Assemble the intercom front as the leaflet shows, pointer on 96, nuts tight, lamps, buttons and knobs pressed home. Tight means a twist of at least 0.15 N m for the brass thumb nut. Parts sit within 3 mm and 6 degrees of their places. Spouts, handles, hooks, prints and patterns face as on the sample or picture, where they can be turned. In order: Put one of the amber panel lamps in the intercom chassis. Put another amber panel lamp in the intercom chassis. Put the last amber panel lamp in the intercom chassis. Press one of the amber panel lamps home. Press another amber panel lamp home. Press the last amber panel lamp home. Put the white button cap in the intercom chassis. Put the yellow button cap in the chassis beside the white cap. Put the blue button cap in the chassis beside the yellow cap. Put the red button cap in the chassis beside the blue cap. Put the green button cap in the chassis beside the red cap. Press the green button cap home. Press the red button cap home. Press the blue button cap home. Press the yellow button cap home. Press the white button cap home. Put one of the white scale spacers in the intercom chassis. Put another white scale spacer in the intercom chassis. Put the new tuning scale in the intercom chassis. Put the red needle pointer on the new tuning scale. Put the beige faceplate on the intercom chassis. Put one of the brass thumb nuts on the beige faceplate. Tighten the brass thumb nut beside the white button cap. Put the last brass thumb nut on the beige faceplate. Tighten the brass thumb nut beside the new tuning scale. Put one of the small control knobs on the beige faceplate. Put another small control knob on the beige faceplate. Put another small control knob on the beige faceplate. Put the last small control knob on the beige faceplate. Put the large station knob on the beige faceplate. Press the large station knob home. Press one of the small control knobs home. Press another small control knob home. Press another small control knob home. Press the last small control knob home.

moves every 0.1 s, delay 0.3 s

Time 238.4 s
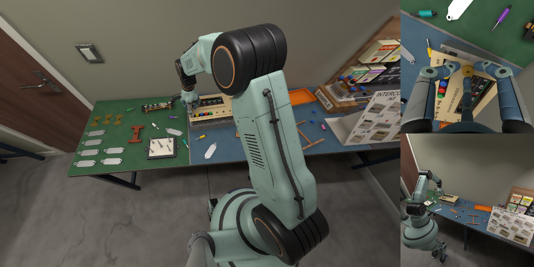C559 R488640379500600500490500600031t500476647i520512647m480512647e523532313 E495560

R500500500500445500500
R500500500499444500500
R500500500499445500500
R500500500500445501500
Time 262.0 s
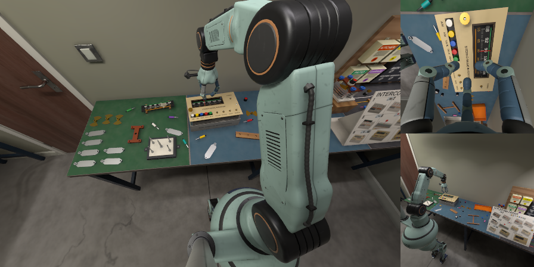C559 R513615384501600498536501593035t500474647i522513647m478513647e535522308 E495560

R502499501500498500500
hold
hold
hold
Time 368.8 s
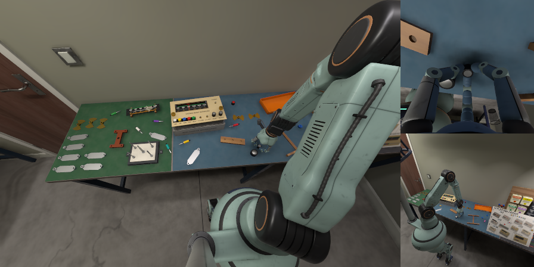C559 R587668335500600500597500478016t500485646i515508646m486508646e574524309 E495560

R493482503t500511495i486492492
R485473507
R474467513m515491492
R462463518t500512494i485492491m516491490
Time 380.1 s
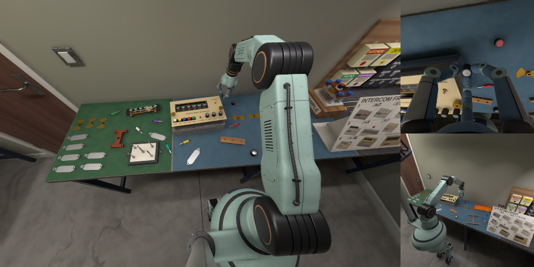C559 R539640409490599501585509449016t500483646i514508645m487508645e550545329 E495560

R460490455500490499500
R456498450499488499500
R455503449499488499500
R457505451500489499500
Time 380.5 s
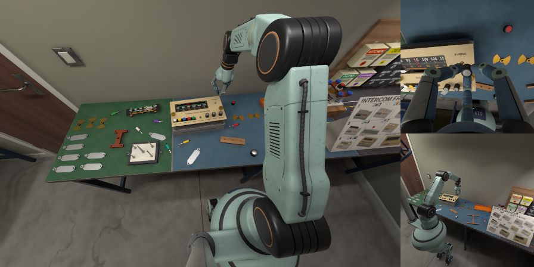C559 R528626396491600500590508457016t500483646i514508645m487508645e546531319 E495560

R465507459500490499500
R474509470499493499500
R484508482499496500500
R492506491
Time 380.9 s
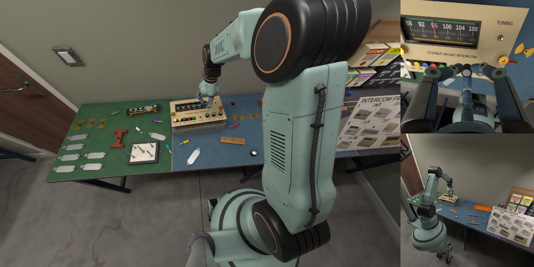C559 R509627374493600499596506474016t500483646i513508645m487508645e537520306 E495560

R497503497500499500500
hold
hold
hold
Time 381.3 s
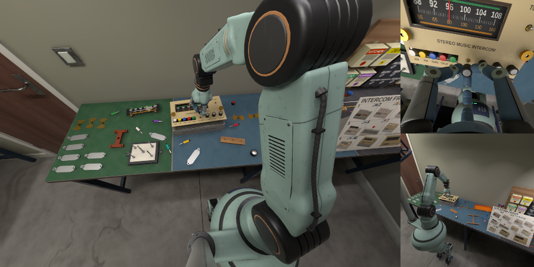C559 R502630367494600498598506479016t500483646i513508645m487508645e534518303 E495560

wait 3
R500504500
R501509499
R501513499
R501515500
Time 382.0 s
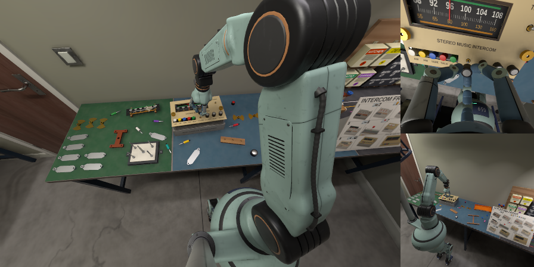C559 R502631367494600498598505480016t500483646i514508645m487508645e534518303 E495560

R501514500
R500510500
R500507500
R500506500m514491492
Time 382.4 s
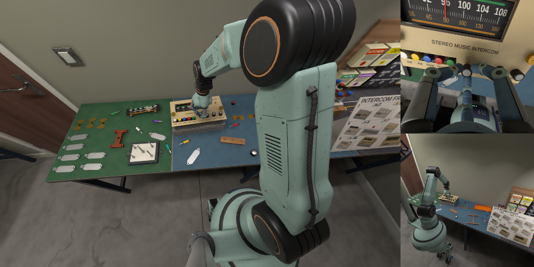C559 R503636367494600498598505480016t500483646i514508645m487508645e533520305 E495560

hold
hold
hold
Rt500506497i493495496m508496496
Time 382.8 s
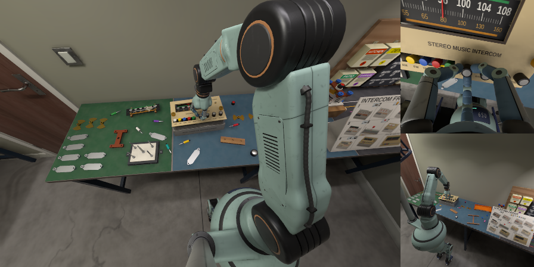C559 R503639367494600498598505480016t500483646i513508645m487508645e532522306 E495560

Rt500501500i499500500m501500500
Rt500498500i502501500m498501500
Rt500496500i503502500m497502500
hold
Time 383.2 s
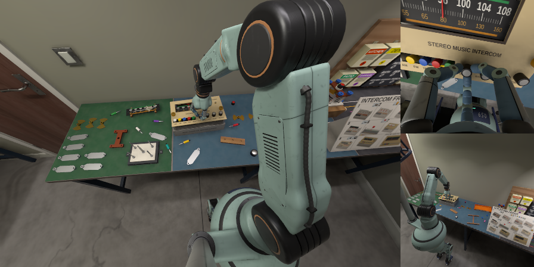C559 R503639367494600498598505480017t500482646i514508645m487508646e532522307 E495560

Ri502501500m498501500
Ri503501500m497502500
Rt500499501i503501501m497502501
hold
Ri502501501m498501501
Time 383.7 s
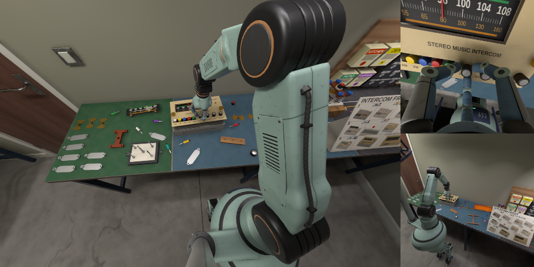C559 R503639367494600498598505480024t500479646i516510645m484509646e532522307 E495560

Rt500499500
R500499500
R499496500
R500490500
R505485498500499500500
R512481493500498500500
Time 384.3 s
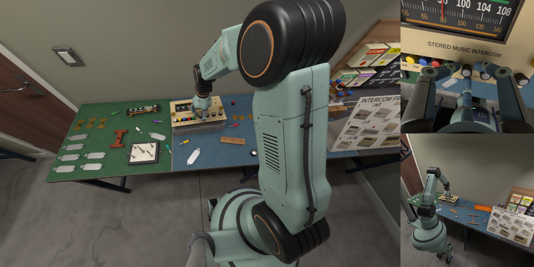C559 R503639367494600498598505480030t500477647i520511646m480512647e532521306 E495560

R523481487500496500500t500489500i510506500m490506500
R535484480500493499500
R546490474500491499500t500491500
R553497470500490499500
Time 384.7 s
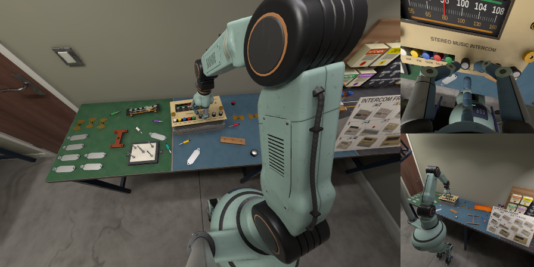C559 R505633365494600498598505481030t500477647i520511647m480512647e535518303 E495560

R555505468500489499500m498501500
R555512468500489498500
R554519469500490498500
R553525470500490498500
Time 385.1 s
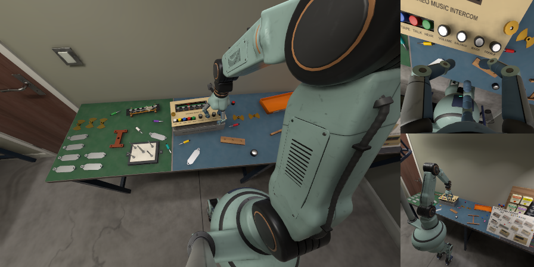C559 R524629355495600498600505493052t500465647i530517647m471517647e544510292 E495560

R552528470500490498500
R552528470501490499500
R549529471501490499500
R545529474500491498500
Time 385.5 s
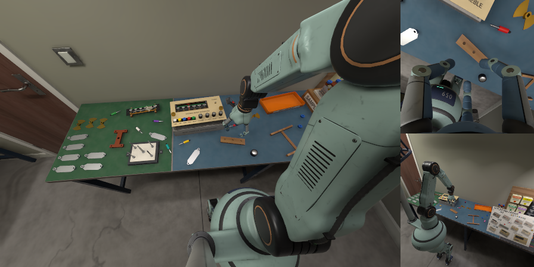C559 R548637341497600499600503509054t500465647i530517647m470518647e552507288 E495560

R536526480500493498500
R526523485500495499500
R515518491500497499500
R507513496
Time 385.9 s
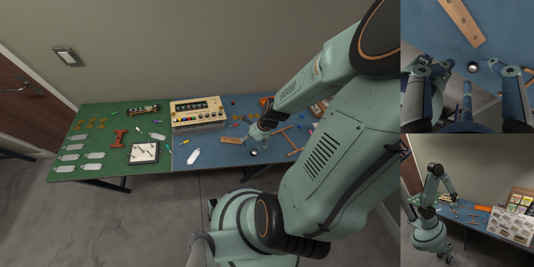C559 R569649329498600499597502524054t500465647i530517647m470518647e561509292 E495560

R502507500
R500503500
hold
hold
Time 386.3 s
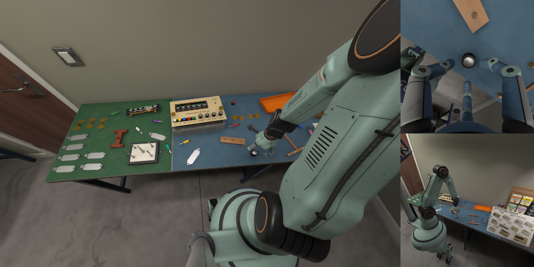C559 R577657324499600500596501529054t500465647i530517647m470518647e567513297 E495560

hold
hold
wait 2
R500504501t500503499i497498499m504498499
R501508501t500508498i491495497m510494497
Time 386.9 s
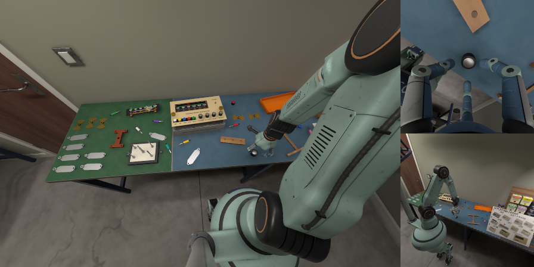C559 R577658324500600500596500529054t500465647i530517647m470518647e567513298 E495560

R502514501t500503499i496498499m504497499
R502518501t500507498i491495497m509495497
R501517501t500497501i504502502m496502501
R500515500
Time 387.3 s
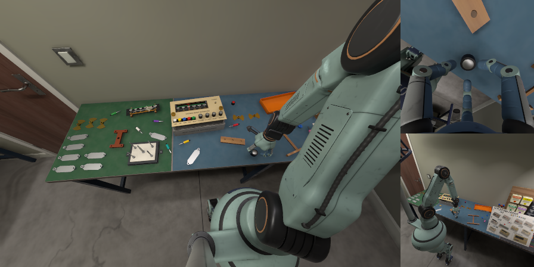C559 R578659325500600500596500529046t500468646i527515646m473516646e568515300 E495560

R500511500
R500506500m497502501
R500502500
hold
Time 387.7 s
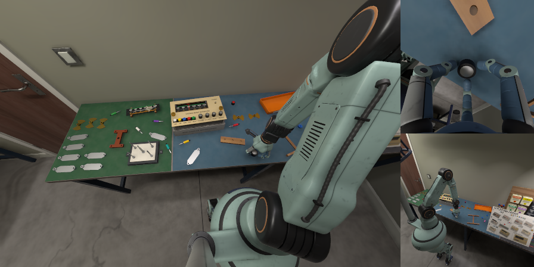C559 R578667325500600499596500529044t500469646i526515646m475514646e570520306 E495560

hold
Rt500510500i495498500m504498500
hold
Rt500505500i495497500m504498500
Rt500502500i496497500m504498500
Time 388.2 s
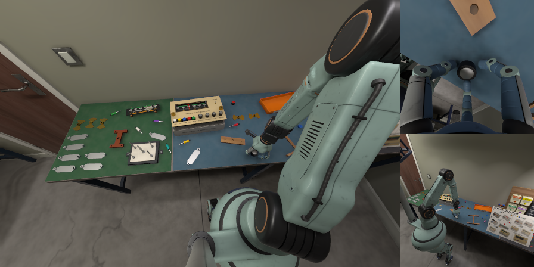C559 R578668325500600500596500529049t500468646i528516647m472516646e570521308 E495560

Rt500501500i496497500m504498500
Ri499500500m501499500
Rt500505498i493496497m506496497
Rt500510496i486492493m513493494
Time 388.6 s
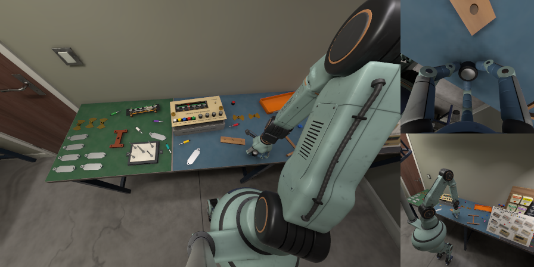C559 R578668325500600500596500529036t500476647i523513647m476514647e570521308 E495560

Rt500514494i482489491m518490492
Rm517491492
hold
Ri483491492
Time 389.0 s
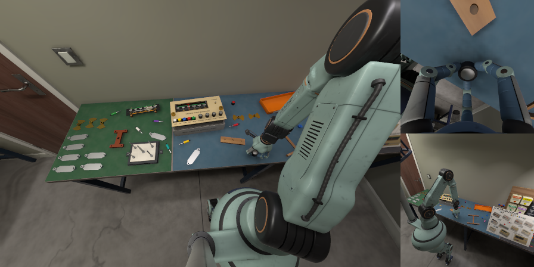C559 R578668325500600500596500529033t500477646i521512646m478512646e570521308 E495560

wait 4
R500497500
R500492500
R498486504500499500500
R494480511
R488474520500497500500
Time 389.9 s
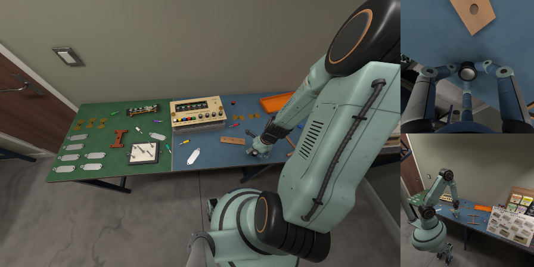C559 R578668325500600500596500529032t500478646i521512646m478512646e570521307 E495560

R483470531500496500500
R478468541500495500500
R475467548500494500500
R474467550500493500500
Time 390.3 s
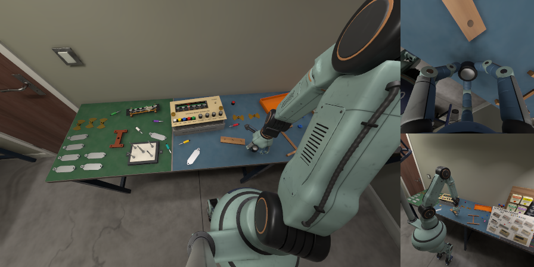C559 R575659330500600500595500531032t500478646i521512646m478512646e566515301 E495560

R473467551500493501500
R471468552500493501500
R471470551501493500500
R468475551501492500500
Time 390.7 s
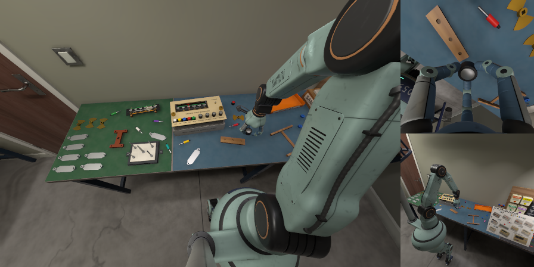C559 R565645349501600500592500539032t500478646i521512646m478512646e558513298 E495560

R464482549500491501500
R459488545500490501500
R454492540501489500500
R456495532501490500500
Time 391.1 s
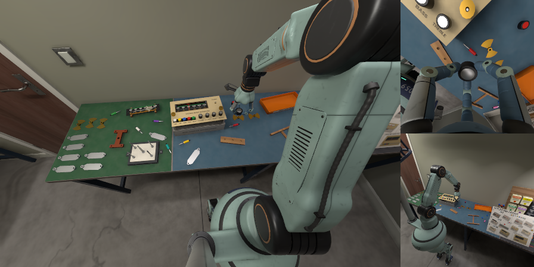C559 R551631372501600500587500550032t500478646i521512646m478512646e552516304 E495560

R464497523501492501500
R475499515501494501500
R487500507501496501500
R495501502
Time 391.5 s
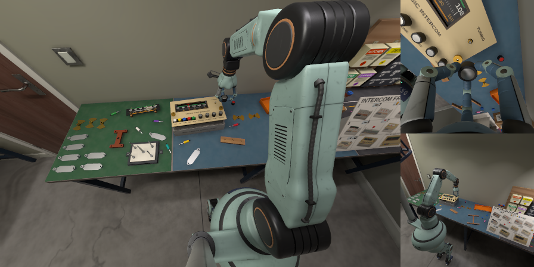C559 R533627389501600499578500562032t500478646i521512646m478512646e544525313 E495560

hold
Rm517492492
hold
hold
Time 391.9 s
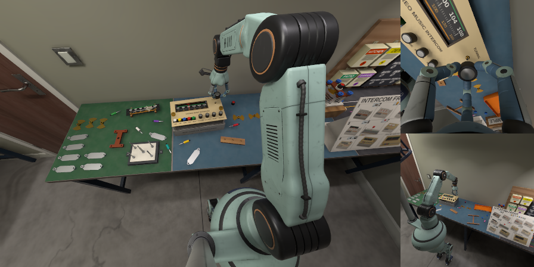C559 R525627394500600500574500567032t500478646i521512646m478512646e541529316 E495560

R500500500
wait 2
R499506500
R499512499
R499518499
R499521500
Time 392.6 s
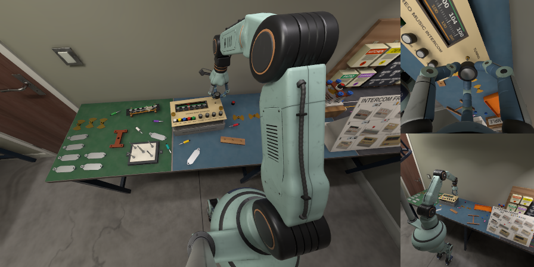C559 R525627394500600500574500567032t500478646i521512646m478513646e541528316 E495560

R499520500
R500514500
R500509500
R500506500
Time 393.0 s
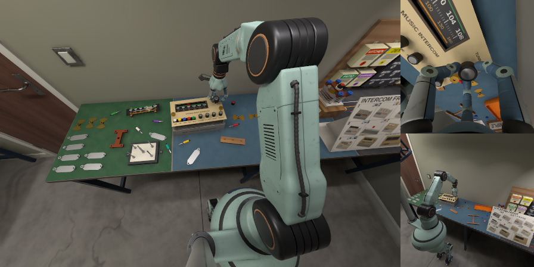C559 R524635393500600500574500567032t500478646i521512646m478513646e540531318 E495560

hold
hold
hold
Rt500510496i487493495m513494495
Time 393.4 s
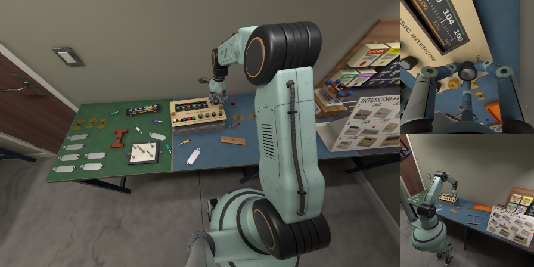C559 R524639393500600500574500567032t500478646i521512646m478513646e540533320 E495560

Rt500503499i495498499m504498499
Rt500499500i501500500m499500500
Rt500497500i502501500m497501500
Rt500495500i504502500m496502500
Rt500492500i505503499m495503500
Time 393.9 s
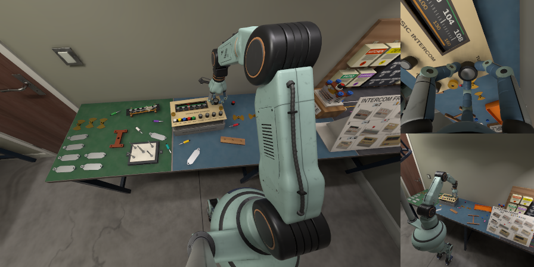C559 R524639393500600500574500567032t500478646i522512647m478513646e540533320 E495560

Rt500494500m497502500
Ri502501500m499501500
hold
hold
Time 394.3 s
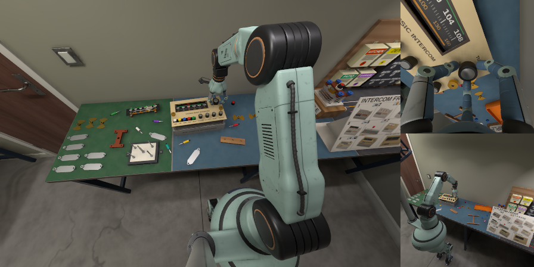C559 R524639393500600500574500567040t500473646i525514647m474514646e540533320 E495560

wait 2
R501499501
R501494501
R501489501
R500486501
R500486500t500504500i496498500m504498500
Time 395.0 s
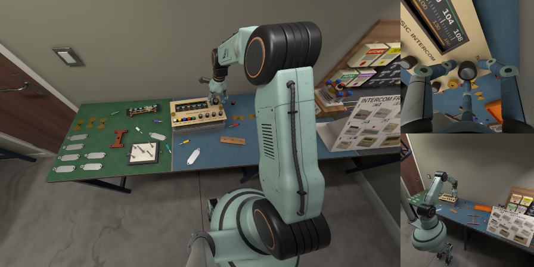C559 R525639394500600500574500567047t500469646i527515647m472516646e540533320 E495560

R500490500
Rt500504500i496498500m504498500
Rt500504500i496498500m504498500
Rt500504500i496498500m504498500
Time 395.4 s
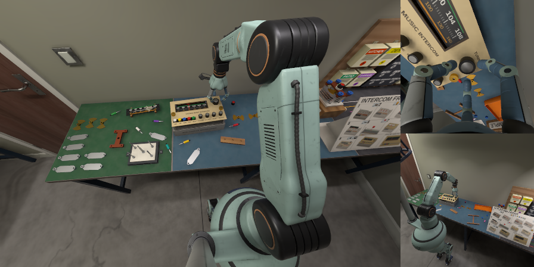C559 R525633394500600500574500567043t500471646i526514647m474515646e540531318 E495560

R500500500500500499500t500504500i496498500m504498500
R500501499t500504500i496498500m504498500
R500506499t500504500i496498500m504497500
R500511500t500504500i496498500m504497500
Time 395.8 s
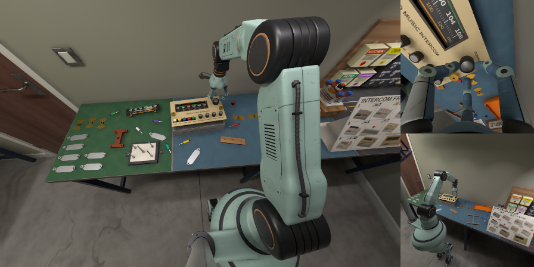C559 R525632394500600500574500567033t500476646i521512647m479513646e541531318 E495560

R500515501t500504500i496497500m504497500
R500515500t500504500i496497500m504498500
R500514499t500504500i496498500m501501500
R500513499t500504500i500501500
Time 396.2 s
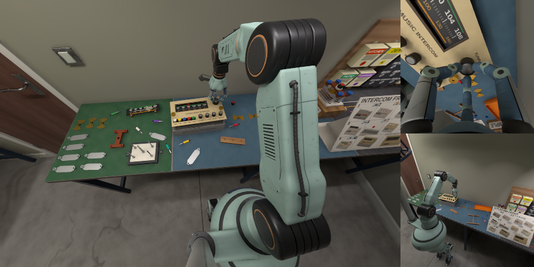C559 R525636394500600500574499567023t500481646i517510646m483510646e540532319 E495560

R500502499t500504500
R501492499t500504500
R502488497t500501499i498498499m502498499
R503489491t500504498i493495497m507496497
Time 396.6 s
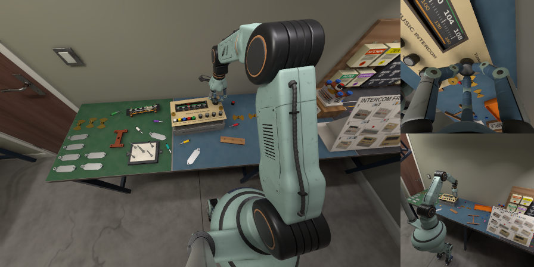C559 R525636394500600501574499567021t500483646i516510647m483510646e540532320 E495560

R505495480t500505497i491494496m509495496
R507499470t500503501i498498501m502499501
R509500463i500500503m500500503
R510500462t500501502i500500503m499500503
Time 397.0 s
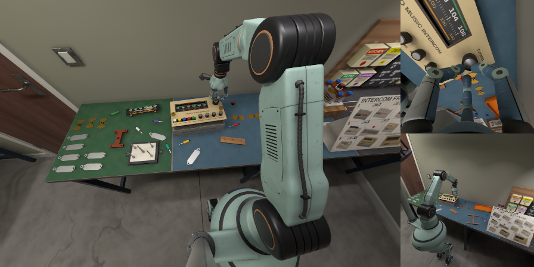C559 R526632391500600500574499567012t500487645i513507645m487508645e541529317 E495560

R508500470t500504501i497498501m503498501
R505502480499500500500t500505500i495497500m505497500
R502508491t500505500i494497500m505497500
R501513497i494497499m505497499
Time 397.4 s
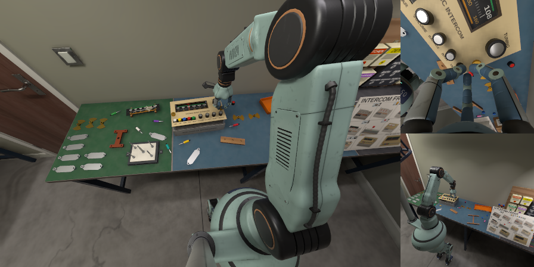C559 R529632375500600501574499567008t500490647i511506647m488507647e543520307 E495560

R500516500t500503499i496498498m503498498
R500516500t500506497i494496496m506496496
R500516499t500509495i490494494m510494494
R501513500
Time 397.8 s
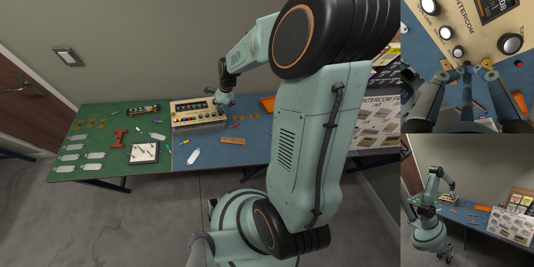C559 R530635372500600500574500567000t500493648i507504648m492504648e544518305 E495560

R501503500
R500493500
R494489499
R487490498
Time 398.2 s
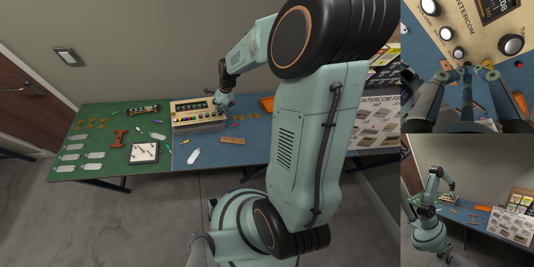C559 R530636372500600501574500567000t500495646i506504646m493505646e543518306 E495560

R480497497
R476502497
R484507498
R495511499
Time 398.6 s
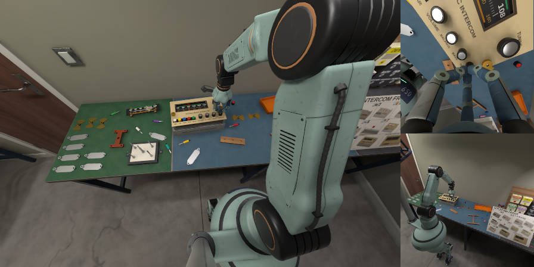C559 R526632371500600500574500567000t500494647i506504647m493504647e542517304 E495560

R500515500
R501515500t500505498i494496497m505497497
R501516500t500508496i491494495m509495495
R500515500m509494495
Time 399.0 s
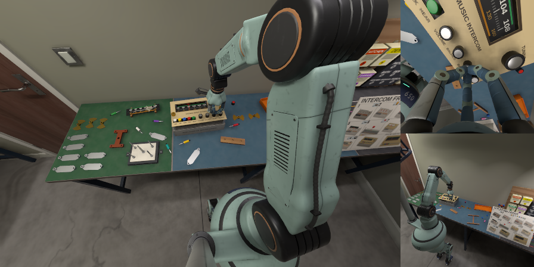C559 R521635370500600500574500567000t500494647i506504647m493504647e539519305 E495560

hold
hold
hold
R500513500
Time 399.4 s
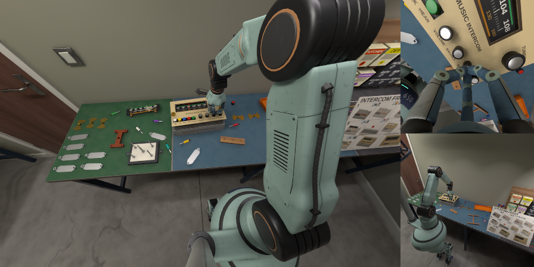C559 R521636371500600501574500567000t500495646i506504646m493504646e539519306 E495560

R500503500
R499493500
R494489499
R487490498
R480497497
R477502497i490494494
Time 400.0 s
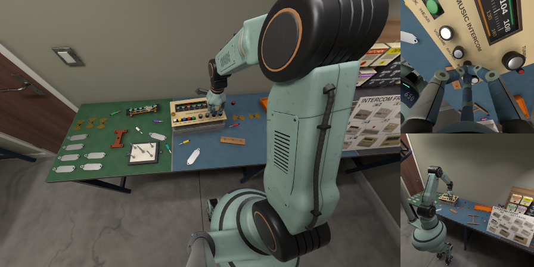C559 R521635370500600500574500567000t500494647i506504647m493504647e539518304 E495560

R485508497
R495512498
R500515499t500506498i494496497m506496497
R501515500t500505498m505497497
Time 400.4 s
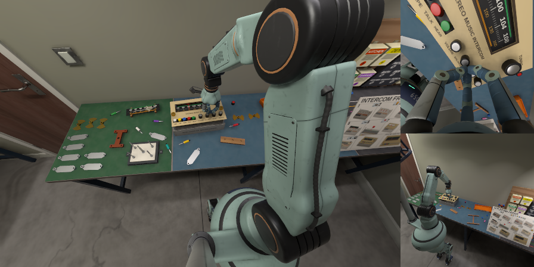C559 R513633369500600500574500567000t500494647i506504647m493504647e536518304 E495560

R501516500t500508496i491494495m509495495
R501513500
R501503500
R500493500
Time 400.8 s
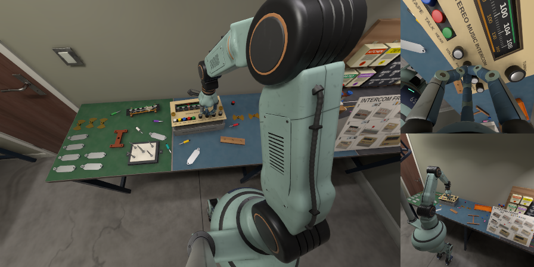C559 R511636369500600501574500567000t500495647i506504647m493504647e535520306 E495560

R494489499
R487491497m509494495
R480497497
R477502497
